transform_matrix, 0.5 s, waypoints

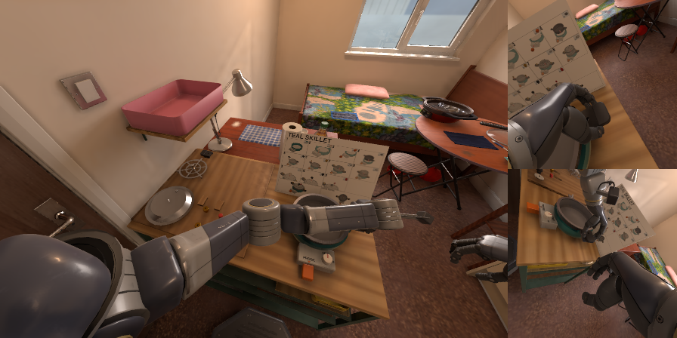R 415 -477 180, 0 0 -100, 65 76 0, 34, tips 15 22 124, 24 71 125, 6 71 125, -10 40 66, -21 39 60. L 528 -278 105, -3 -24 -97, -100 -2 3, 42, tips 15 -16 124, 24 -73 125, 6 -73 125, -10 -43 56, -22 -41 51. Base. Camera 112 21 676, 69 21 -69, 30 -96 0
right matrix: -0.764 0.646 0.002 0.415 0.646 0.764 -0.002 -0.477 -0.003 0.000 -1.000 0.180; gripper: 0.034; thumb: 0.015 0.022 0.124; index: 0.024 0.071 0.125; middle: 0.006 0.071 0.125; ring: -0.010 0.040 0.066; little: -0.021 0.039 0.060
left matrix: 0.032 -0.999 -0.026 0.528 -0.970 -0.025 -0.240 -0.278 0.239 0.033 -0.970 0.105; gripper: 0.042; thumb: 0.015 -0.016 0.124; index: 0.024 -0.073 0.125; middle: 0.006 -0.073 0.125; ring: -0.010 -0.043 0.056; little: -0.022 -0.041 0.051
base: 0.000 0.000 0.000

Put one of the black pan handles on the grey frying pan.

left matrix: 0.033 -0.999 -0.029 0.529 -0.973 -0.025 -0.231 -0.277 0.230 0.036 -0.973 0.091; gripper: 0.027; thumb: 0.019 -0.049 0.115; index: 0.022 -0.056 0.121; middle: 0.006 -0.058 0.120; ring: -0.011 -0.042 0.056; little: -0.021 -0.041 0.051
